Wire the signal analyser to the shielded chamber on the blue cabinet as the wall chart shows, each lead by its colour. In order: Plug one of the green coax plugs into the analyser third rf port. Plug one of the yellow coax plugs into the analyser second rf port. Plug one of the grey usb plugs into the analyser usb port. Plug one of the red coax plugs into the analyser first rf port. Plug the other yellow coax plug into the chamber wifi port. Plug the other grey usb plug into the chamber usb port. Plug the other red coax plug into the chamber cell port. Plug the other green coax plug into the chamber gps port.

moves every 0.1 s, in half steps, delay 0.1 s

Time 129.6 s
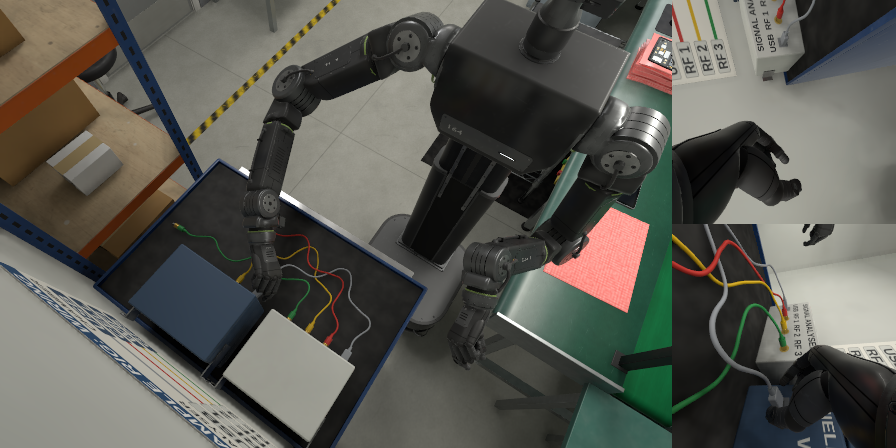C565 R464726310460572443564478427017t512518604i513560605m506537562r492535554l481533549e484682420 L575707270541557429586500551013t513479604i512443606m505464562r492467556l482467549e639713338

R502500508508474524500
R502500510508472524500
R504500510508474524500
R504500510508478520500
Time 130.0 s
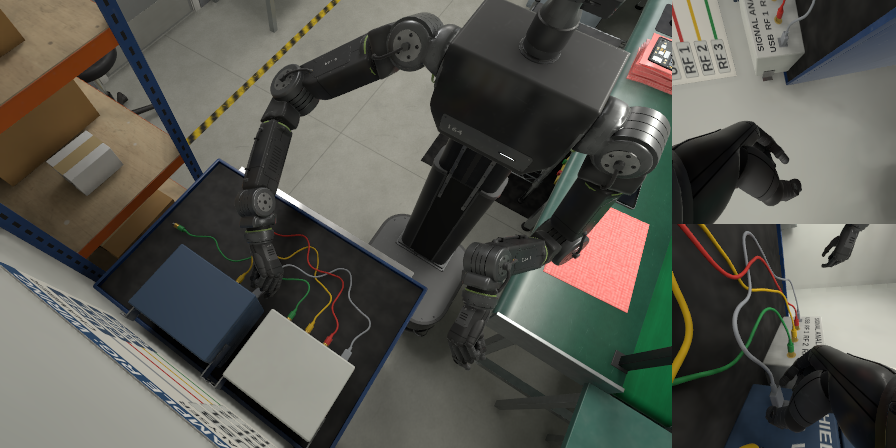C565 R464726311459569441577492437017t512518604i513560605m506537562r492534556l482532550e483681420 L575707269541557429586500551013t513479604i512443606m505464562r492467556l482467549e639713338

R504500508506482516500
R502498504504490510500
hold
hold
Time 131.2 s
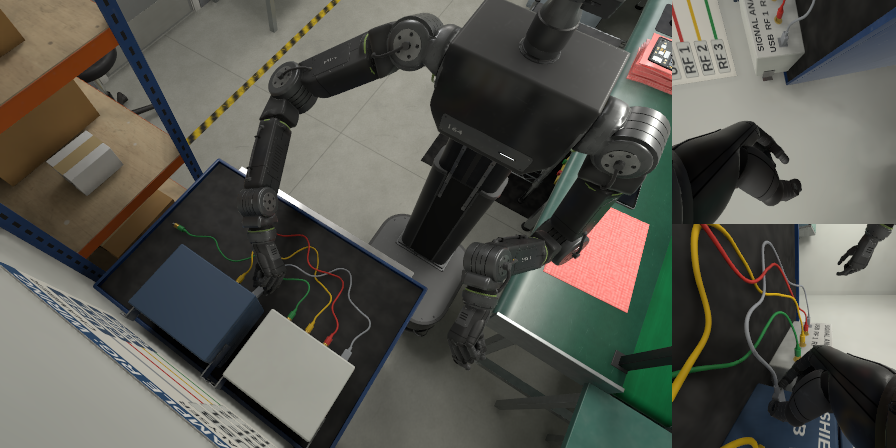C565 R464727312455568443579500438007t513525604i513553605m506537562r492534556l482532550e482680420 L575707270541557429586500551013t513479604i512443606m505464562r492467556l482467549e639713338

Rt500504500i500501500
R500498502502496500500t501509498i502490497m500500499r500500499l500501499
R498496502504492498500t502519492i504479491m500500497r500500497l500500498
R498494500506488496500t503526487i505471485
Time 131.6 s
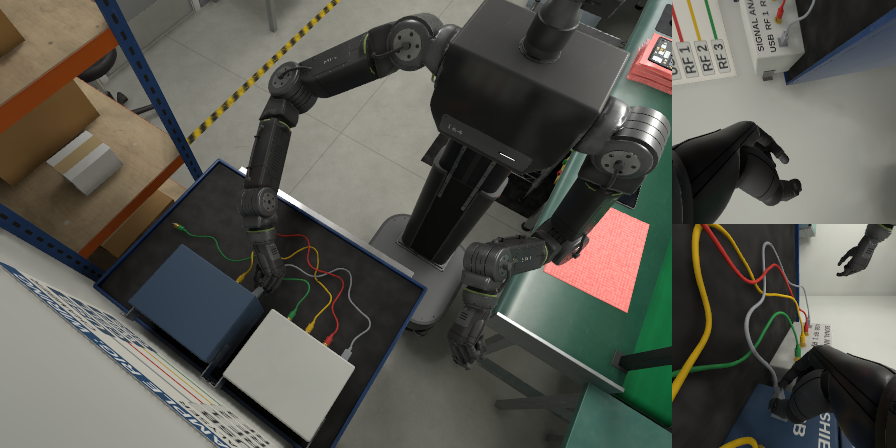C565 R464726312456569442580500440004t513527604i516552605m506537561r492534554l482533549e482679420 L575707270541557429586500551013t513479604i512443606m505464562r492467556l482467549e639713338

R498494500506488496500i503473486m500500497r500500498l501500498
R500492500504490498500t502527488i501473486m500500497r500500498l501501498
R498492500502492498500r500500498
Rm500500497r500500498l500500498
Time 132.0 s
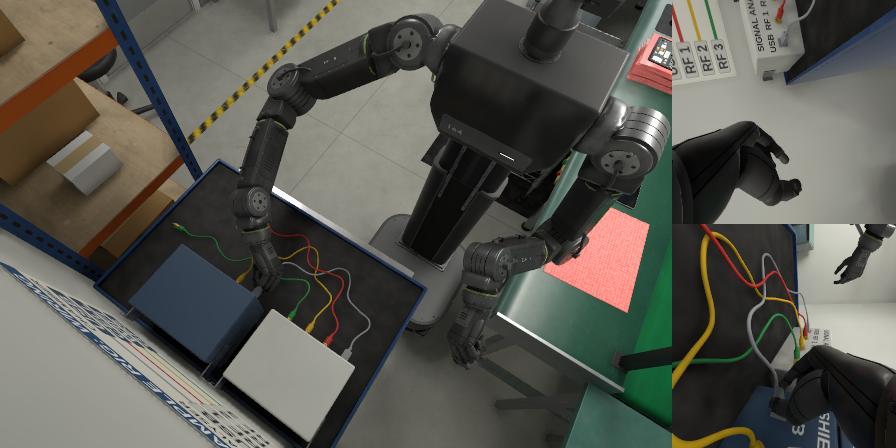C565 R464726312462572442584500445004t513527604i513551605m506537557r492534552l483533547e482679418 L576707270541557429586501551013t513479604i512443606m505464562r492467556l482467549e639713338

hold
Ri505474487m500500498r500500498l500500498
Rm500500498r500500498
hold
Rt503531484i506470483m500501498r499501498l500501499
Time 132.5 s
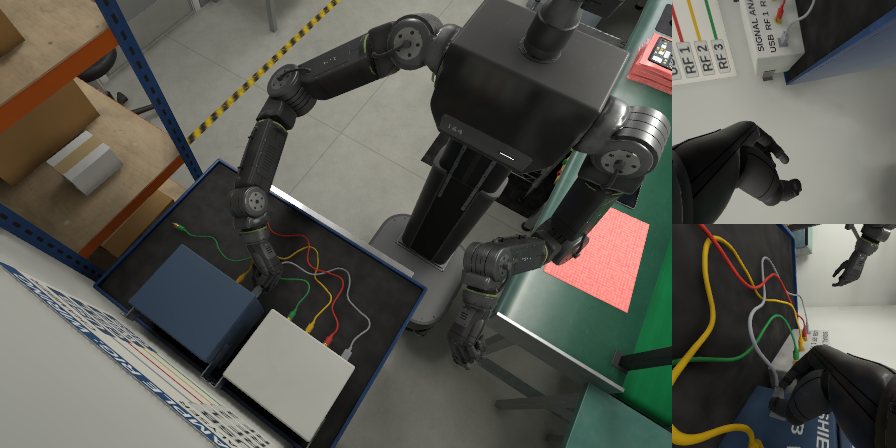C565 R464726312463572441584499446004t513527604i513551605m506537554r492534549l482533544e482679418 L576707270541557429586501551013t513479604i512443606m505464562r492467556l482467549e639713338

R498498498500498502500t504534481i507467480
R498498498500494502500t504535481l500501499
R496498496500492500500i507466479r500501499l500501499
R494498496500492500500
R494496492500492500500
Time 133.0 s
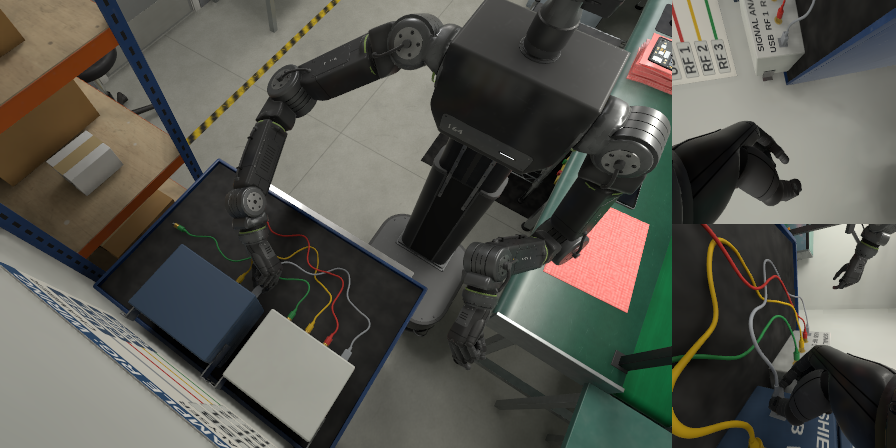C565 R464726312465572440586500449004t514528604i513551605m506538552r491535547l482535543e482679417 L576707270541557429586501551013t513479604i512443606m505464562r492467556l482467549e639713338

R494496490
R494498488
R494498488
R492498488
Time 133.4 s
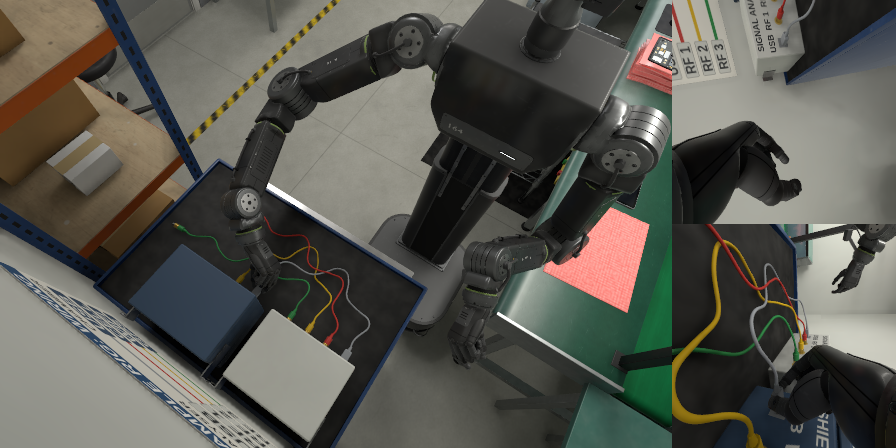C565 R463726312467573440588500452004t515528604i514551605m506538552r492535547l482535543e482680415 L576707270541557429586501551013t513479604i512443606m505464562r492467556l482467549e639713338

R492498486
R490500484
R490500484
R490500482498502502500
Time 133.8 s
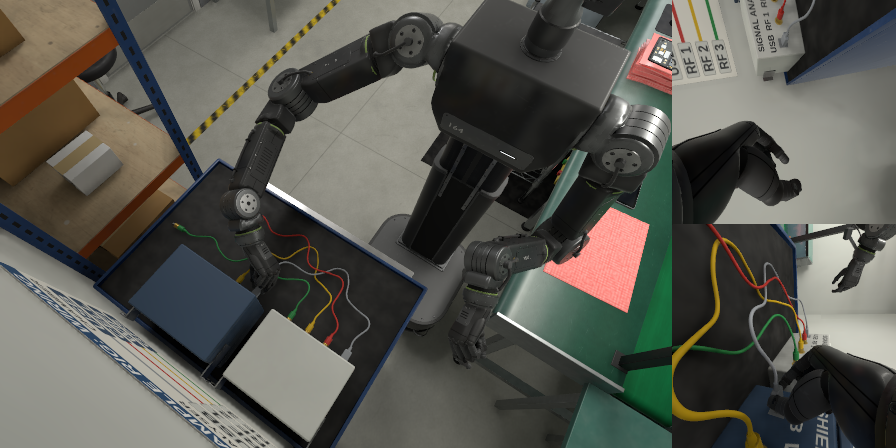C565 R463725311467573440588500452003t517529604i514551605m506538552r492535547l482535543e482680414 L576706270541557429586501551013t513479604i512443606m505464562r492467556l482467549e639713338

R488500480
R488500480
R488500480498504500500
R492502486
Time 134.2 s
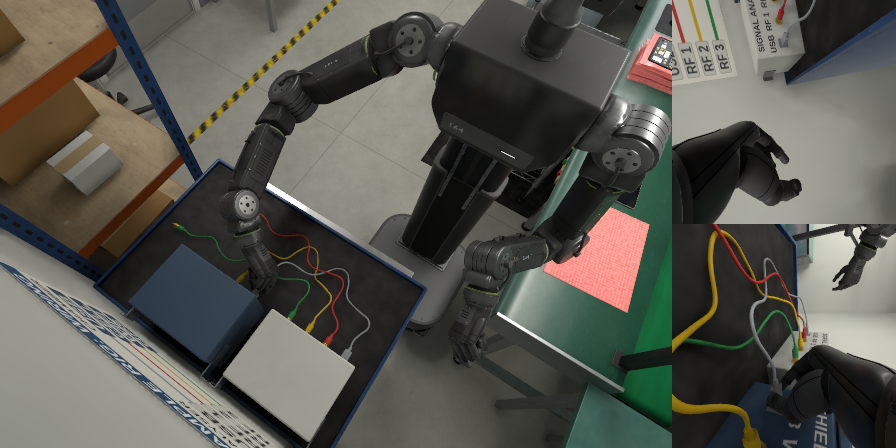C565 R462725309467572440588500452003t518529603i513551605m506538552r492535547l482535543e482680412 L576707270541557429586501551013t513479604i512443606m505464562r492467556l482467549e639713338

R492500486
Re498496486
hold
hold
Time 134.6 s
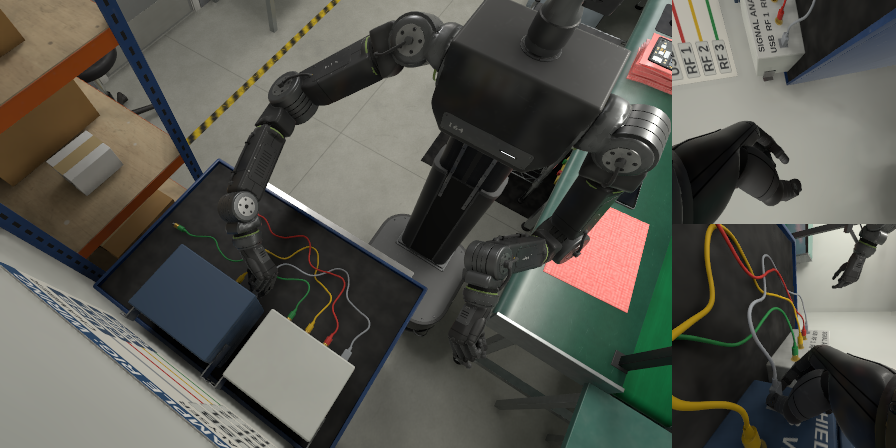C565 R462725309466572440587499451003t519529603i514551605m506538552r492535547l482535543e482679412 L576706270541557429586501551013t513479604i512443606m505464562r492467556l482467549e639712338

hold
hold
R498502496t499518493i503481492
R504502504t499500500i500499500
R504502506t500499500i500501500
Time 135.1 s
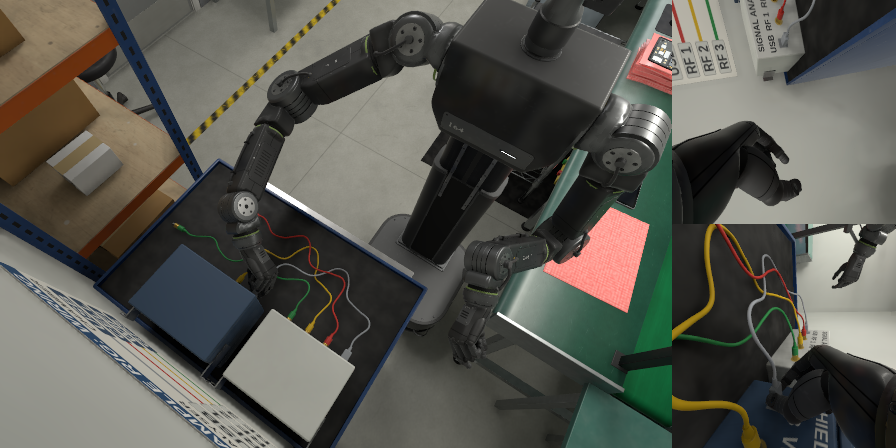C565 R462725310466572440587500451004t519529604i513552605m506538552r492535547l482535543e481679413 L576707270541557429586501551013t513479604i512443606m505464562r492467556l482467549e639712338

R504500504t500499500i500501500
R508492510504504500500t500499500i500501500
R514480518506510498500t500498500i500502500
R524462530510518494500t498493500i500506500m500499504r500500502l500499502
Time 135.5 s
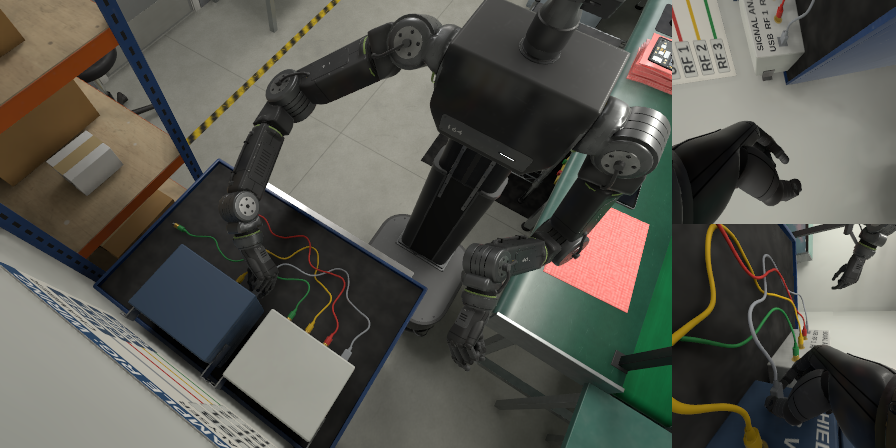C565 R462725310465573441586500449007t518526604i513554605m506538552r492535547l482535543e481678416 L575707269542557429586500551013t513479604i512443606m505464562r492467556l482467549e639712338

R528452540512528492500t496494501i500506500m500498506r500499503l501498503
R520460550512536494500t496496501i500503500m500499507r500498506l500498504
R511474558508540498500t497498500m499500505r500499505
R501488560502542502500t498499500m499500504
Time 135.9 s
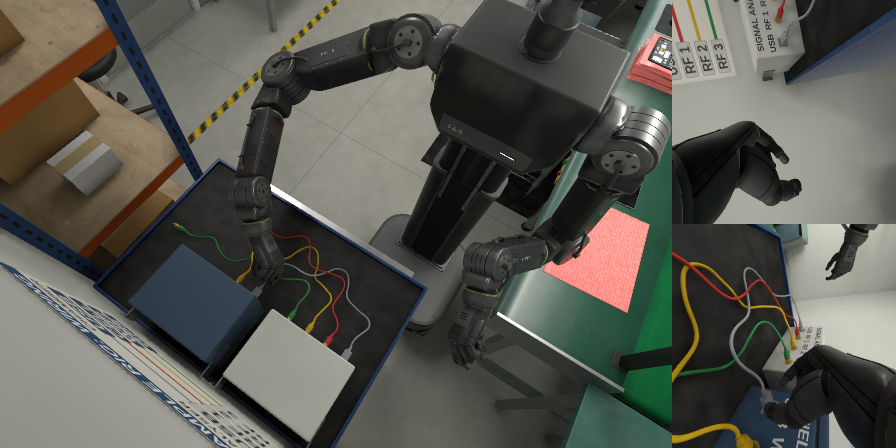C565 R465718318458578453576501435015t515520605i513560605m506536559r492534552l482533547e478670426 L576707270541557429586501551013t513479604i512443606m505464562r492467556l482467549e639712338

R495496562500542504500m500500502r500500502l501500501
R493502560498542506500t499500500r500500502l501500501
R491504560498544506500i499500500l501500501
R491504560496544508500l500500502
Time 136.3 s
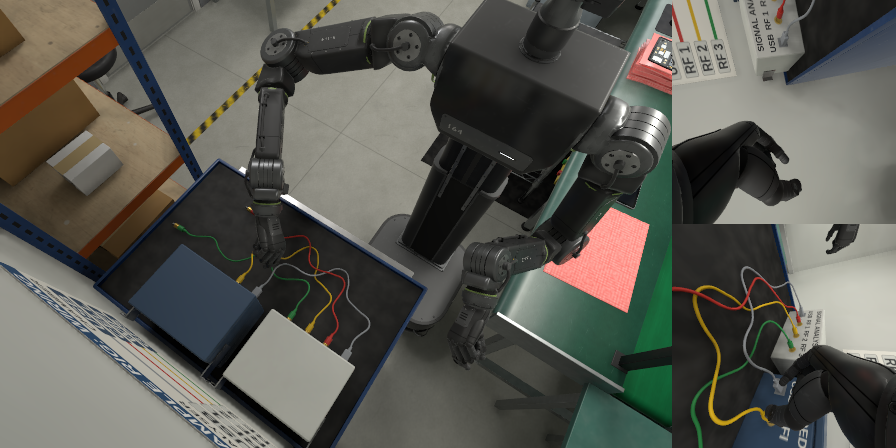C565 R464718330446577466556503417016t513519605i513559605m505536562r492534555l482533548e479667436 L575707270541557429586500551013t513479604i512443606m505464562r492467556l482467549e639712338

R489502560496544508500m500500501
R487502560498544508500
R487502560498546508500
R487504560498546508500
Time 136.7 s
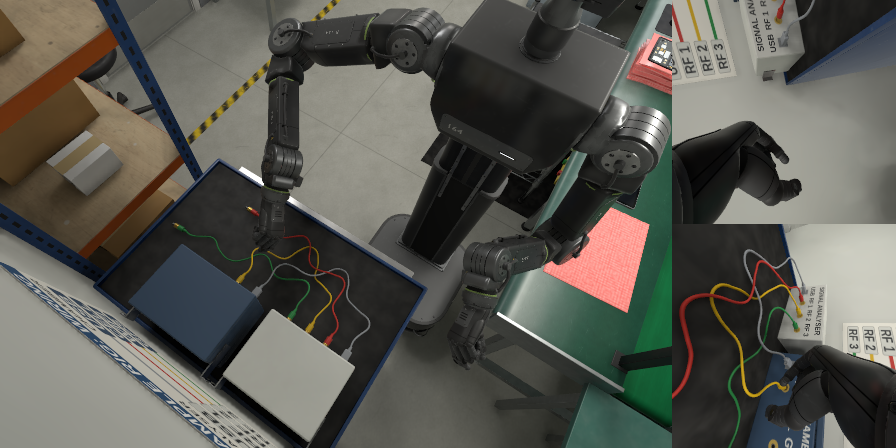C565 R461719341435574480533503406016t513519604i512560605m506536562r492534555l482533550e484668444 L575707270541557429586500551013t513479604i512443606m505464562r492467556l482467549e639712338

R487504560498546510500e524516530
R485504562498546510500
R485504562498546508500
R485506562500546508500
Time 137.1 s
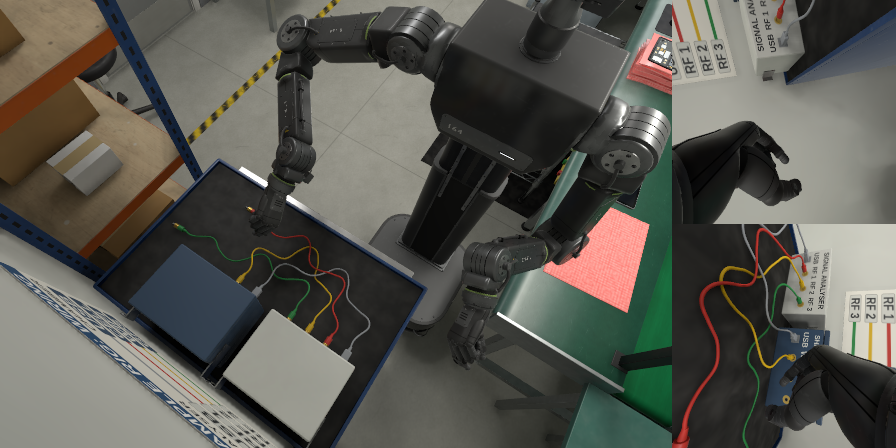C565 R458719352429570498506503400016t513519604i512560605m506536563r492534555l482533550e488670449 L575707270541557429586500551013t513479604i512443606m505464562r492467556l482467549e639712338

R485506562500546508500
R487506560500546508500
R489508556500546508500
R490518542500546508500
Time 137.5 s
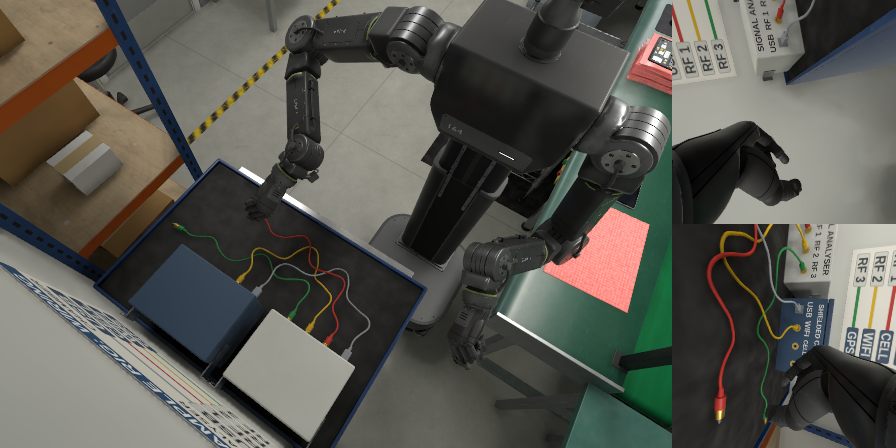C565 R455720363428567517478501402016t513519604i512560605m506536563r492534555l482533550e493675452 L575707270541557429586500551013t513479604i512443606m505464562r492467556l482467549e639712338

R492526526500544506500
R498532512500540504500
R502532502500534502500
R504526498500526502500
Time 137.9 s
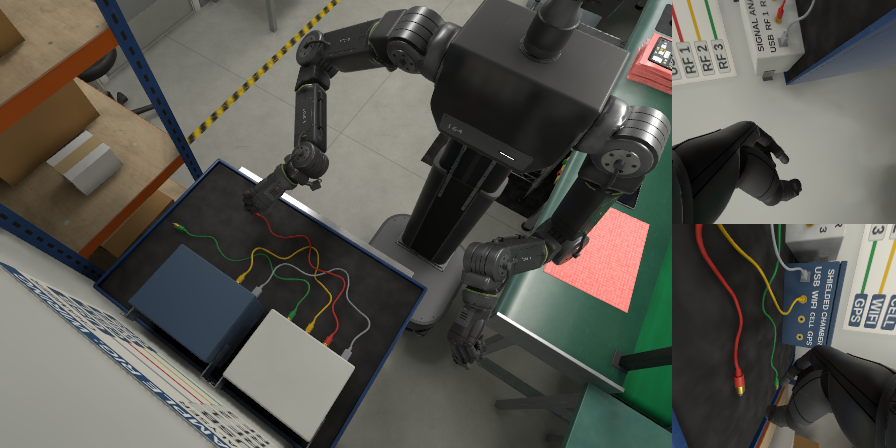C565 R453725368432565534454499411016t513519604i512560605m506536563r492534555l482533550e499686447 L575707270541557429586500551013t513479604i512443606m505464562r492467556l482467549e639712338

R504518498500518502500e526542472
R504510500500510502500e526532482
R502504502502506500500e522524490
hold
